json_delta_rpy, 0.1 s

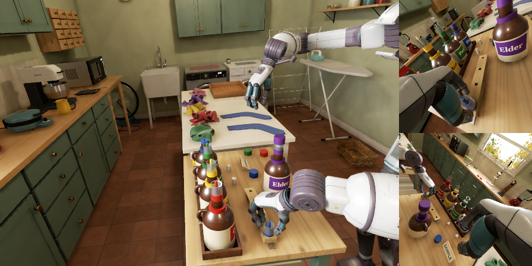R 620 -199 318, 0 0 -100, 87 50 0, 41, tips 22 27 153, 34 89 155, 9 88 154. L 707 238 36, 0 0 -100, -64 77 0, 40, tips 21 -27 153, 34 -87 154, 9 -86 155. Camera 925 804 664, -2 -91 -42, -100 6 -8

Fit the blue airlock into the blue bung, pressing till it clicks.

{"left": {"position": {"x": -0.1, "y": 0.0, "z": -1.9}, "grip": 0.28, "thumb": {"thumb_x": 0.1, "thumb_y": -1.3, "thumb_z": 0.0}, "index": {"index_x": 0.0, "index_y": 1.1, "index_z": 0.0}, "middle": {"middle_x": 0.0, "middle_y": 1.5, "middle_z": 0.0}}}
